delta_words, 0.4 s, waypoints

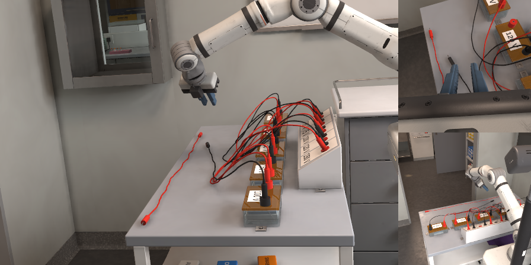R 3 338 1725, 27 74 62, 92 0 -39, 21. Camera 516, -2 25 97, 100 9 0

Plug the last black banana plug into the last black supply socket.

R left 16 down 127 away 73 tipaway 12 ccw 24 tipright 2
